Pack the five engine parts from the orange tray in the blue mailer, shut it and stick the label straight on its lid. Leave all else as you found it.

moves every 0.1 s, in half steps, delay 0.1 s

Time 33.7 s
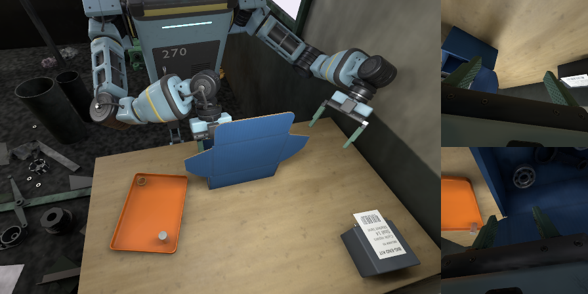C551 R494629340514590458595500532062e416611370 L589625359457581461568500426110e593611448

R396508486508484502500
R395514488507486504500e394502508
R396518486505486504500
R398526485504486501500
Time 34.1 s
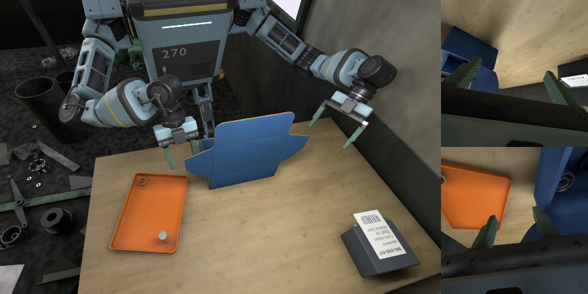C551 R471632337517592463591500542062e392613371 L589624359457581461568500426110e593611448

R402532486504488501500
R404534486502488501500
R406534487502486501500
R424530490501486502500
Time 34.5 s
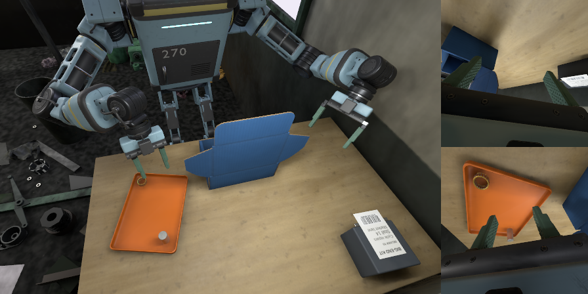C551 R450639334520592467586499551062e371613379 L589625359457581461568500426110e593611448

R444522491499488502500
R472512497500494500500
hold
R500500500
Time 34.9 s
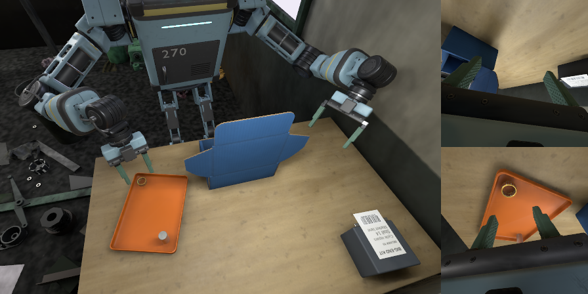C551 R442642332522592468583500556062e363612383 L589625359457581461568500426110e593611448

hold
R500504500500498500474
R501522498500494500500
R501542498500490500500
R500546500500488500500
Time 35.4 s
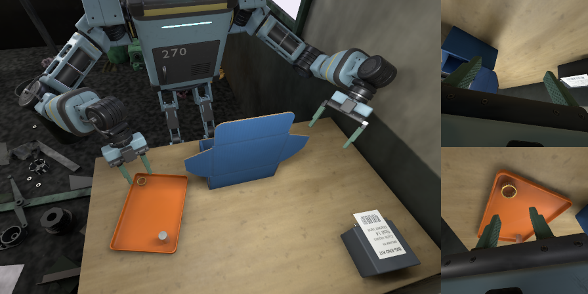C551 R442644332522592469582500558043e363612384 L589625359457581461568500426110e593611448

R500542500500490500500
R498532501
R496522507
R493510511
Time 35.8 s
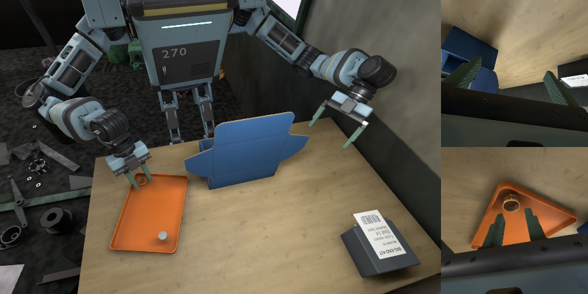C551 R442653332524592470578500563036e362615386 L589625359457581461568500426110e593611448

R491504512
R494502509
hold
R500500500
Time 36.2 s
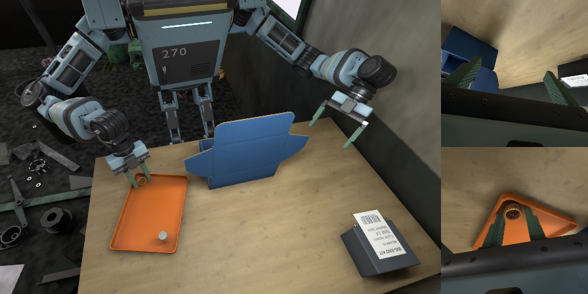C551 R441655334524592470578500563036e360615388 L589624359457581461568500426110e593611448

hold
R500500500500500500482
hold
R500500500
hold
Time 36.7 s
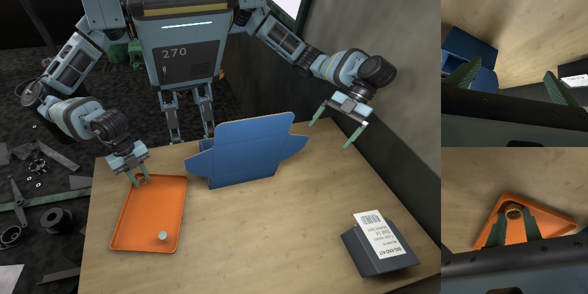C551 R441655334524592470578500563028e360615388 L589625359457581461568500426110e593611448

R500496500
R504476501
R515456504500498500500
R544450514500492500500e526490472
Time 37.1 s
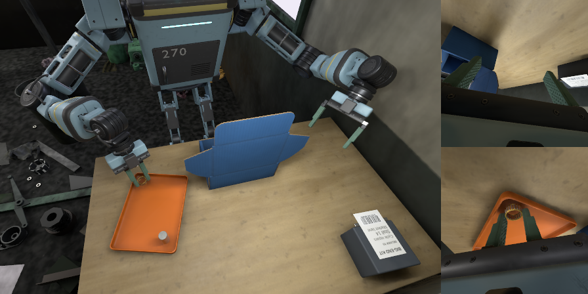C551 R441652334524592470578500563028e360614387 L589625359457581461568500426110e593611448

R568454523500488500500
R581458528498488499500
R585458529499488498500
R588458528499486498500
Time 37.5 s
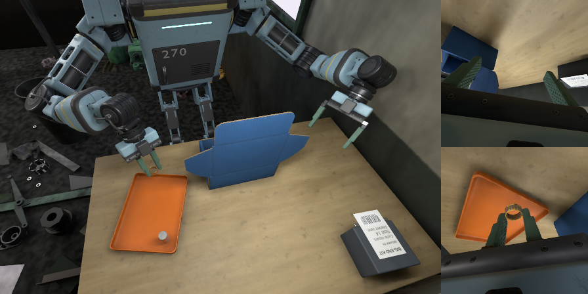C551 R454642339527592471573500569028e369614380 L589625359457582461568500426110e593611448

R586460527499486498500
R587462530499486498500
R587462530499486498500
R590470529499486498500
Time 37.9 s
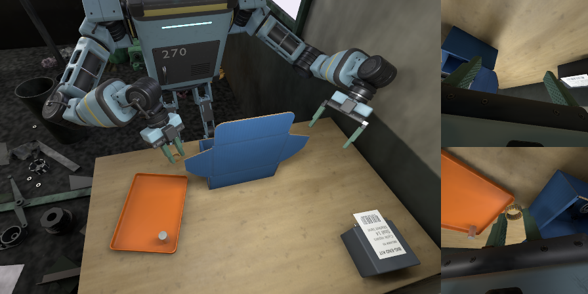C551 R473633346531591473565500576028e386614373 L589625359457582461568500426110e593611448

R592480529499486498500
R591490531499486498500e576492488
R587496530497486497500
R572502524499488498500
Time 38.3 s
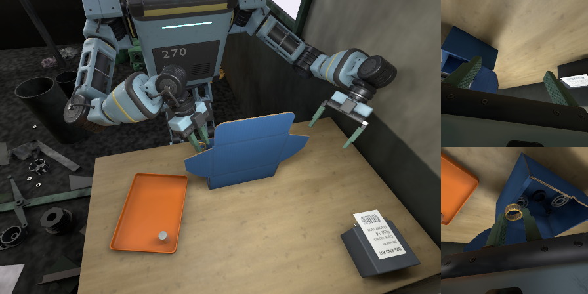C551 R495628354535590476556500583028e407612369 L589625359457582461568500426110e593611448

R552502516499492498500
R525502509
hold
R500500500
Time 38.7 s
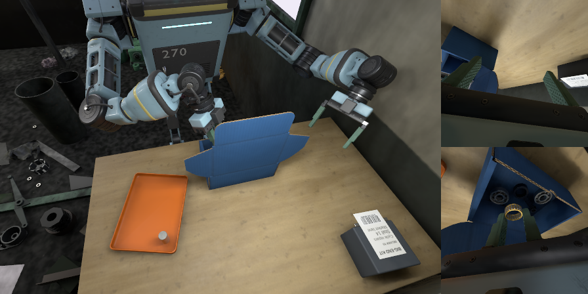C551 R504629357538590477552500586028e413612370 L589625359457581461568500426110e593611448

hold
R500504500501500502500
R500526500508500510500
R502552501513500520500
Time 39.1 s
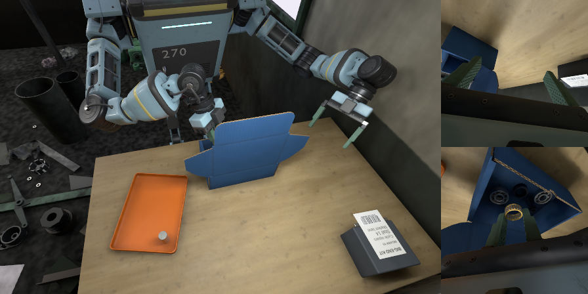C551 R504629357537590477552500586028e413612370 L589625359457581461568500426110e593611448

R502572501515500527500
R501578498515500527500
R500572500510500515500
R499564502505500505500
